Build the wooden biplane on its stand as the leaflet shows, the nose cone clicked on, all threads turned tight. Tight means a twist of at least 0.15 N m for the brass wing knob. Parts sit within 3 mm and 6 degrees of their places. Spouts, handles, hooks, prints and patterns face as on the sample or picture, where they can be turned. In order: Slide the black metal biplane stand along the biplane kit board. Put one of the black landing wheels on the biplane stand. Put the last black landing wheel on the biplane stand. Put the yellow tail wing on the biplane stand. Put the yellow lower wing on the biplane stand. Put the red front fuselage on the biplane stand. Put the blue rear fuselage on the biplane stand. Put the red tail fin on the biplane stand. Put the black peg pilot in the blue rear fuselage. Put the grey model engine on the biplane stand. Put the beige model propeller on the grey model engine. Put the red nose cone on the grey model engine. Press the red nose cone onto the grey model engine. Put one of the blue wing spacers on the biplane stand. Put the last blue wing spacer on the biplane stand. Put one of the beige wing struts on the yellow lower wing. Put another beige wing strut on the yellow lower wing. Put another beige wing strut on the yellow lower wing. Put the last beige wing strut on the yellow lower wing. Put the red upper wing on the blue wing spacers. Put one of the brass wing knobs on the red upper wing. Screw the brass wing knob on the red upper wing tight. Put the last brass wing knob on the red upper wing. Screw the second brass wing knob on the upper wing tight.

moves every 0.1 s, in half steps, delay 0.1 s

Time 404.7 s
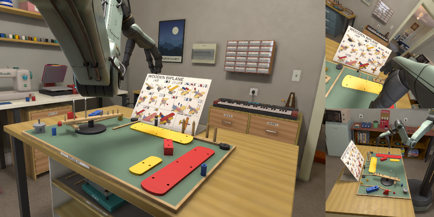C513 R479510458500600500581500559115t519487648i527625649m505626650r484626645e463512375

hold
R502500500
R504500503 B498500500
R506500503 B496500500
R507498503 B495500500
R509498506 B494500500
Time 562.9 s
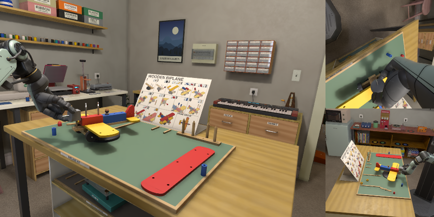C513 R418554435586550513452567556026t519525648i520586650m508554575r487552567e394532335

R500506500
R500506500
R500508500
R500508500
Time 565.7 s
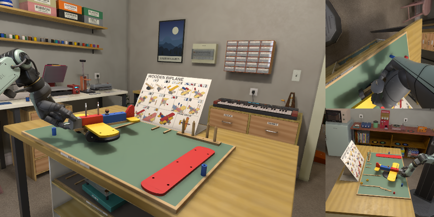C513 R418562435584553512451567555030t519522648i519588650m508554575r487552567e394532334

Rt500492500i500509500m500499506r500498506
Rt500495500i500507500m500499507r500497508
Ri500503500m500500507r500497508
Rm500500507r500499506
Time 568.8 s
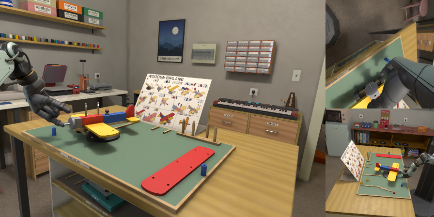C513 R410555437583554511450566557060t520503649i520610651m508552590r487548580e393532339

R472460572514520525500t500509495i500493500
R480466574513522529500t501510487i500491495
R488474575514524531500t502510483i500490489
R492482574514526531500t502506488i502490485
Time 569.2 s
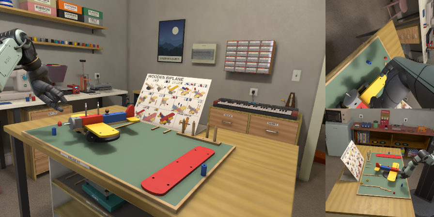C513 R402546454572569503450549572039t520518640i520599647m508552590r487548580e390529361

R495490572514526533500t501506493i502491486
R497494571514526535500t501507497i502491492
R502502567514526535500t500507498i501491497
R506508566514526535500t500508499i501494499
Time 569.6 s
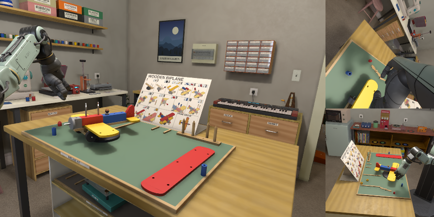C513 R401545470552585497457529585024t522526629i522586631m508552590r487548580e392525373

R508518565513526537500t500498500i501498499m500500499r500500499
R509526561513526537500t500493500i500498500m499500500r500500501
R510538557511528537500t500496500i500498500r500500501
R511550551510526534500t500503500
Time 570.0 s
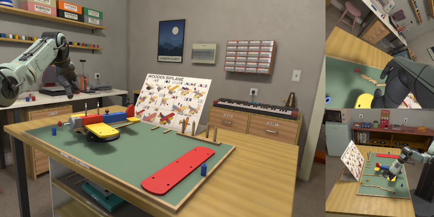C513 R401550484526597497470511595023t522525629i523582631m508552589r487548580e397522380

R512562543509522530500
R511572537507520528500t500505500r500500499
R510572524506514520500t500501499i500498499
R506564511504508511500t501505498i501494498m501500498r500500497
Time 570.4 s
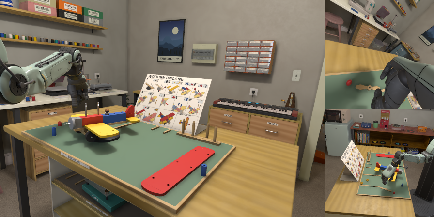C513 R403564494503600498485502599017t522530629i523581631m507552589r487548580e400521381

R502546502t500502500i500499500m501500500r500500501
R500530500t500502500i500499500r500500501
R500518498t500500501i500503501
R500512498
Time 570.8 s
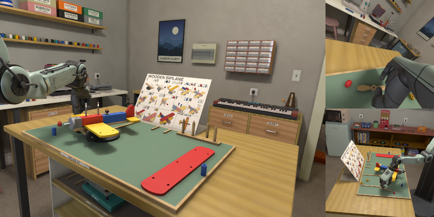C513 R403573495500600500488501599013t522533628i523578630m508552589r487548580e400521381

hold
hold
R498502500
hold
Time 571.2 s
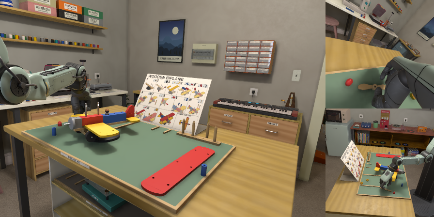C513 R403574495500600500487500599014t522533629i524580630m508552589r487548580e400521381

R500500500
hold
R500500500
R500510500
R500522498
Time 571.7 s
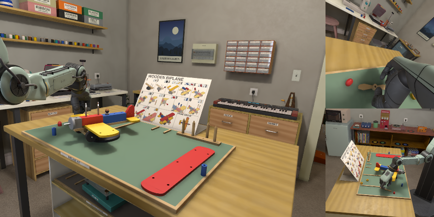C513 R403575495500600500487500599014t522533629i524580630m508552589r487548580e400521381

R500530498
R498532500
R500528500
R500522500
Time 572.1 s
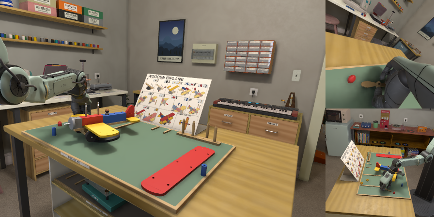C513 R403581495500600500487500599014t522533629i524580630m508552589r487548580e400521381

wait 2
Ri499501501
R500502500
Rt500502500i500499501
Rt500505500i500496501
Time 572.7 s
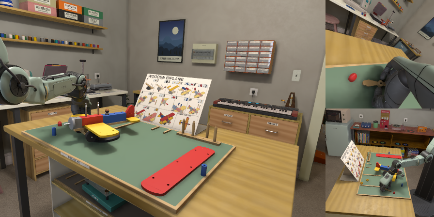C513 R403583495500600500487500599014t522533629i523579630m508552589r487548580e400521380

hold
R500504498i501495500
Rt500502500i501495500
Ri501495500
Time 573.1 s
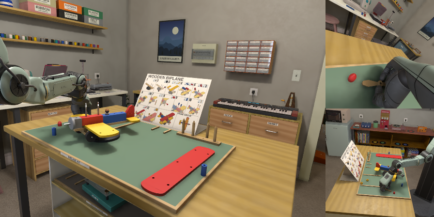C513 R403583495500600500488500599006t522538629i524574630m508552589r487548580e400521380

Rt500502500i500495500
Ri500498500
Rt500499499
Rt500502498i500497499m500500497r500500497
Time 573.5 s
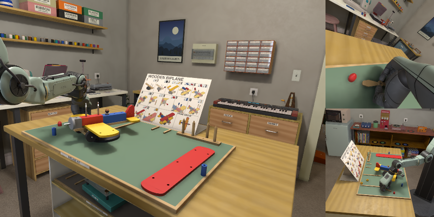C513 R403583495500600500488500599004t522539629i524572630m508552589r487548580e400521380

Rt501504497i501495497m500500496r500500496
Ri501496498m500500496
Rt500505498i501495498m500500496r500500497
Rt500505499m500500496r500500497
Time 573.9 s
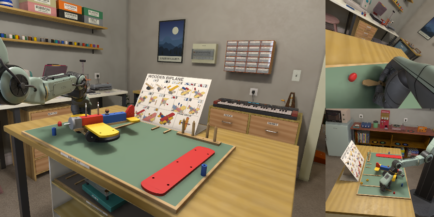C513 R403583495500600500488500599003t523539627i524571630m508552584r487548576e400521380

Rm500500496r500500497
R500498500m500500496r500501497
R500488500m500500496r500501497
R498472500500498500500
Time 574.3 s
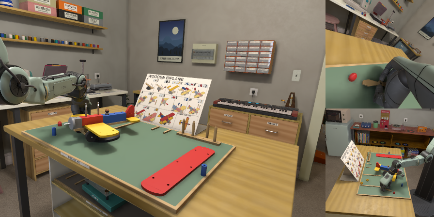C513 R403583495500600500487500599003t522540628i524571630m508552579r487549572e400521380

R497452495497492495500i501494498m500501497r500501497
R496442489490486486500
R494444480484476477500
R489452473481466470500r500502498
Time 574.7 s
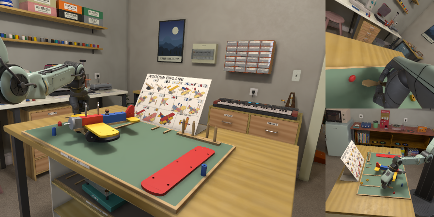C513 R403572493508600496480506598003t522539628i524570630m508553576r487550569e400521381

R489460471480462468500
R489468470478460467500
R490476466476458465500
R490480466476458465500
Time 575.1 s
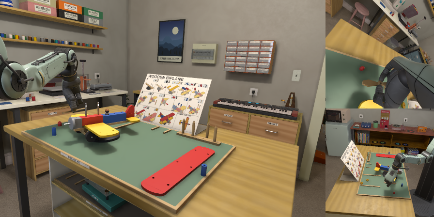C513 R402563484538591487454531583003t522539628i524570630m508553576r487552567e395519385

R491482464476458467500
R491486462476458467500
R493490462476458467500
R493492460475458469500
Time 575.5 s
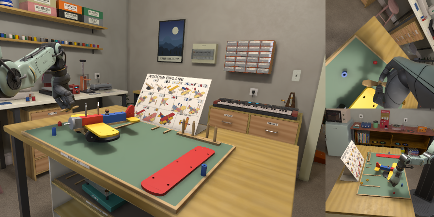C513 R401560476564576489442557559003t522539628i524570630m508553576r487552567e390518386

R496494458475458469500
R496496458473458469500
R496496458473458469500
R498498457473458470500
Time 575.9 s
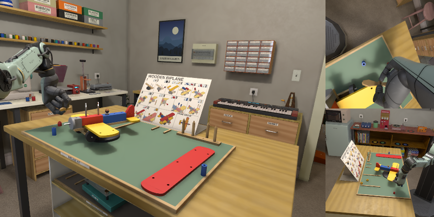C513 R401558468582558500444579526003t522539628i524570630m508553576r487552567e386520382

R498500455473458470500
R500500455473458469500
R501502453473460469500
R503502454471462470500
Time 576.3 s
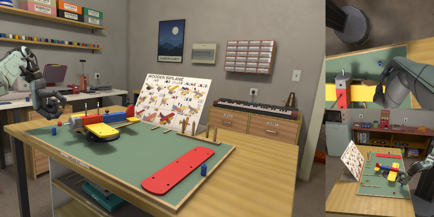C513 R401557458590539519461592493003t522539628i524570630m508553576r487552567e383524374

R505504454471462470500
R505506454471464468500
R507508452469464468500
R507506450469466468500
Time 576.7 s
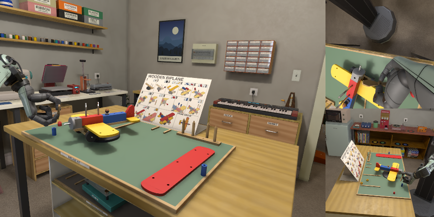C513 R402558449589525538490593464003t522539628i524570630m508553576r487552567e383528363

R509508451469468468500
R511510451470470466500
R513512452468472463500
R515512452468474463500
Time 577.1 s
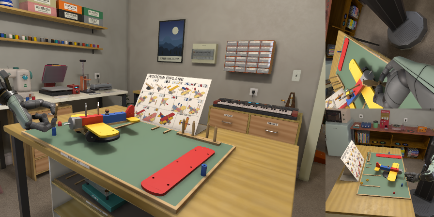C513 R404559438583513555524579444003t522539628i524570630m508553576r487552567e386531351

R519514453468476463500
R523516453470480464500
R527516464475488469500
R528514479480492476500
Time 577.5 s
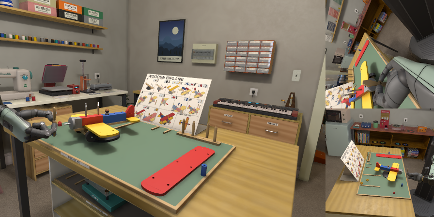C513 R409562429576506565551555435003t522539628i524570630m508553576r487552567e390532341

R523510494488496486500
R517506505495500493500
R513502508
R507500505
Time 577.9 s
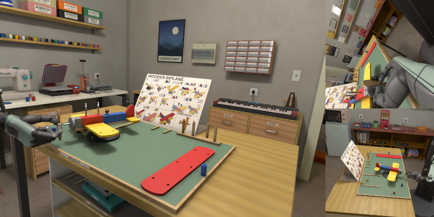C513 R413563429575504566556547432003t522539628i524570630m508553576r487552567e391532341

R504500503
hold
hold
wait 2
R502498502500504500500
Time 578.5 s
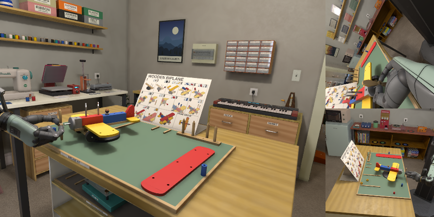C513 R414563430575504566556548432003t522539628i524570630m508553576r487552567e391532341

R502498502500506498500
R501500504500506498500
R501500504502504500500
R502500502
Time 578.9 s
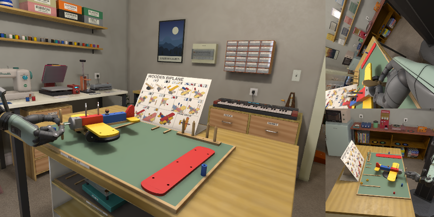C513 R414563430578503563554547430003t522539628i524570630m508553576r487552567e390532343

R504500503500502500500
R506500503
R505500505
R505500505
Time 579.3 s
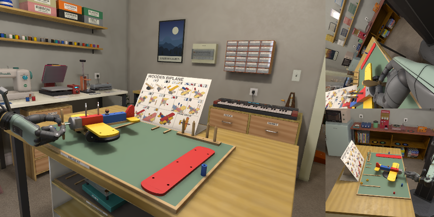C513 R415563431579503562553548430003t522539628i524570630m508553576r487552567e389532344

R505500505
hold
hold
hold
R502500502t501504499i501494496m500501500
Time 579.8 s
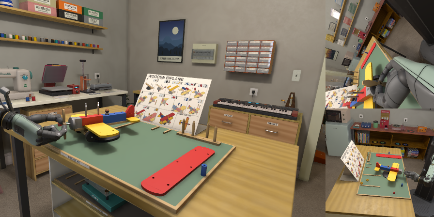C513 R416563432578503562553548430003t522539628i524570630m508553576r487552567e389532344

R503500505
R505500505
R507500505500502498500
R507502505
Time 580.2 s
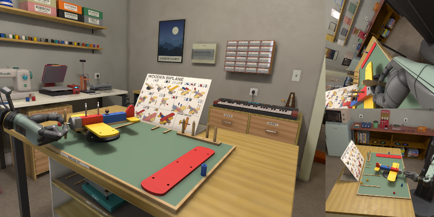C513 R417563433579503561553548430004t523539629i524570630m508554576r487552567e389532345

R505502505500502500500
R505500505500502500500
R507500505
R506500503502502498500
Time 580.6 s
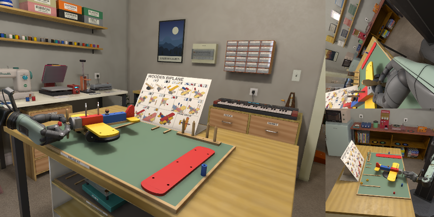C513 R418564434580502560552547429004t523539629i524570630m508554576r487552567e389531347

hold
R500500502500500500500
hold
R500500500
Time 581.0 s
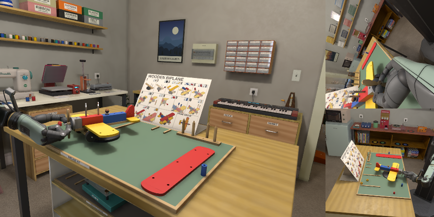C513 R419564434580502560552548429004t523539629i524570630m508554576r487552567e388531347

hold
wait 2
Rt500502499i501497498
Rt499500500i500499500
Rt500499500i500501500
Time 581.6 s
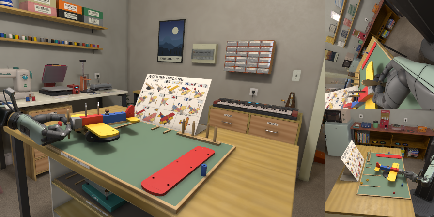C513 R419564434580502560552548429005t523538629i525570630m508554576r487552567e389531347

hold
Rt501499500i500501500
Ri500501500
Rt500494502i499506500m500500501r500500501
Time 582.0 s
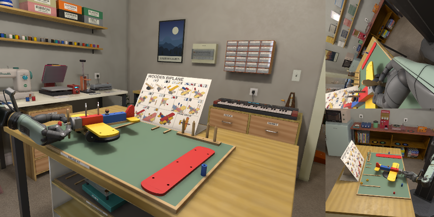C513 R419564434580502560552548429007t523537629i524572630m508554576r487552567e389531347

Rt500492501i499508500m500499506r500498505
Rt499493501m500500507r500496508
Rt499496499m500500507r500497508
Rm499500506r500499506
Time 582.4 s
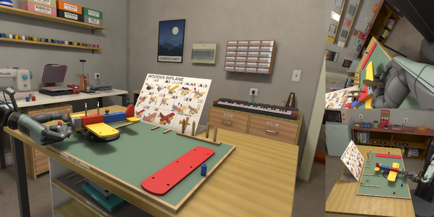C513 R419564434580502560552548429018t523529630i523579630m508554582r487549573e389531347

Rt500500499m499499505r500500504
Rt500503500m500499504r500500503
Rt500504500
R498500498
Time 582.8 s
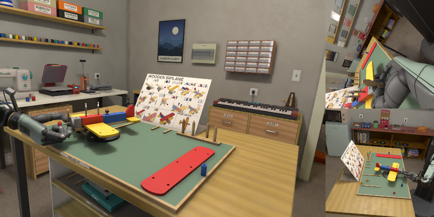C513 R419564434580502560552548429016t522531629i523580630m508553589r487548579e389531347

R496500497m500500501
R494500497
R494500497
R496500497
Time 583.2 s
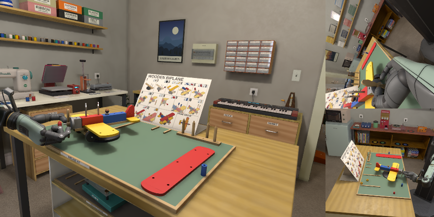C513 R418564434580502560552548429014t522533629i523580630m508553589r487548579e388531347

hold
hold
R490500490
R476498485502500502500
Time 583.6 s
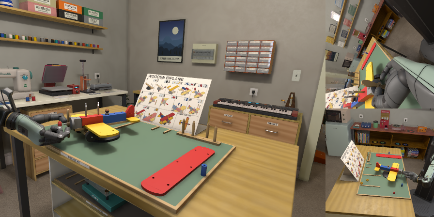C513 R417564433580502560552548429014t522533629i523580630m508553590r487548579e388531347

R464498495506500513500
R458498508511500527500
R458498529515502539500
R463498544516506546500
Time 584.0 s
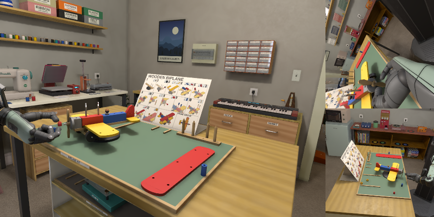C513 R408564434579512560541562433014t522533629i523580630m508553590r487548579e387531347

R468496549515510550500
R472494550513512551500
R474494550511514551500
R477494549509516551500
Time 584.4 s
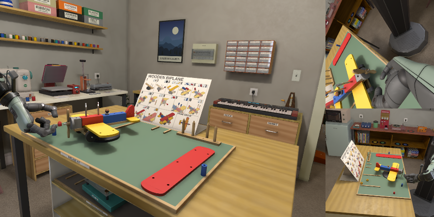C513 R401564445575536555507579439014t522533629i523580630m508553590r487548579e385529357

R479494549507520550500
R481494549507522550500
R481494549505524550500
R483494548501526549500
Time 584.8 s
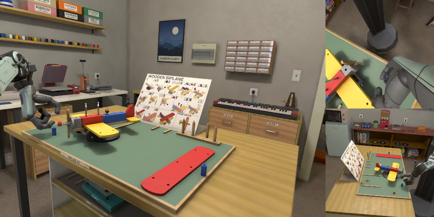C513 R396564456565560545467577445014t522533629i523580630m508553590r487548579e385526369

R485494546499528549500
R485494546499530549500
R487494546497532548500
R490496545495534548500
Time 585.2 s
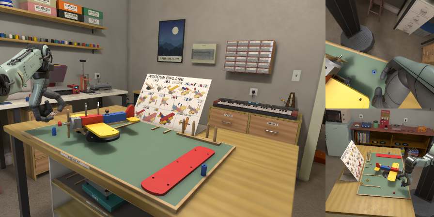C513 R392563464551580533434561455014t522533629i523580630m508553590r487548579e388522379

R490498543493536546500
R488498543491536545500
R488500543492538543500
R490502541492540541500
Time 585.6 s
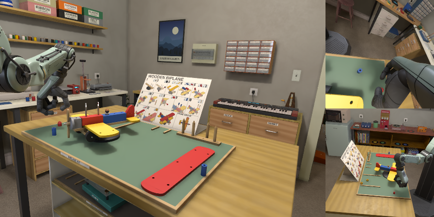C513 R388563475524596515406527478014t522533629i523580630m508553590r487548579e397514393

R491504539491542539500
R491508539489542537500
R489520537489536524500
R489528528490528512500
